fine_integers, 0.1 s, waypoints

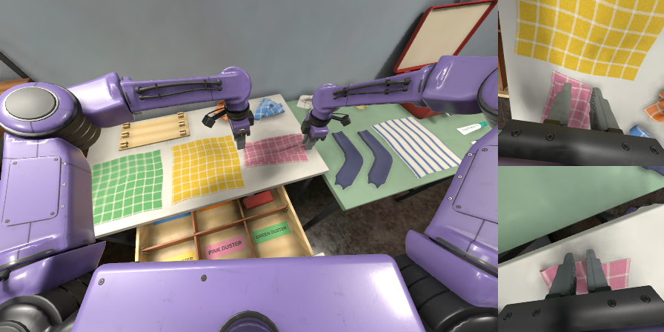R 535 -248 132, 1 0 -100, -100 -7 -1, 20. L 497 19 203, 0 0 -100, 97 26 0, 30. Base. Camera 118 -2 651, 53 -2 -85, -3 -100 0
53550,-24817,13244,-22965,21412,-92,1958,49746,1939,20272,19092,24926,13,3024,0,0,0

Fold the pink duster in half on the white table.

54019,-24827,13019,-22997,21440,-20,1365,49805,1847,20196,19212,24892,5,3024,67,1,-5
